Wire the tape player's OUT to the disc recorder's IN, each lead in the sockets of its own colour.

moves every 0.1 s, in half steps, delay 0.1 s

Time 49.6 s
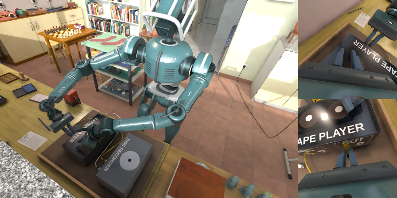C541 R410680376556577471454501411011e410617458 L423666356426567501501500600022e537620366

hold
hold
hold
R500504496
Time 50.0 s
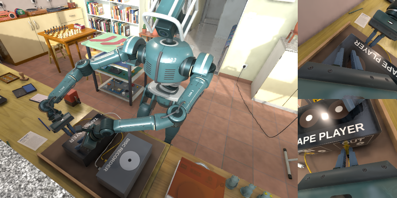C541 R410680376557577472454501411011e410617458 L423666356426567501501500600022e537620367

R496504496
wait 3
R500502500500500500500
hold
hold
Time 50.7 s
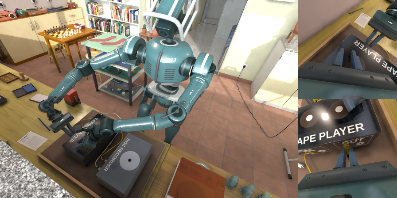C541 R410680376557577472454501411011e410617457 L423666356426567501501500600022e537620367

hold
R498502500500500500513
hold
hold
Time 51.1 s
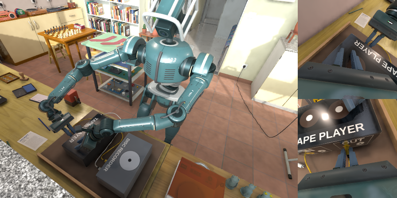C541 R410680376557577472454501411016e410617458 L423666356426567501501500600022e537620367

hold
R496494500
R486478505500502502500
R477456510500506502500
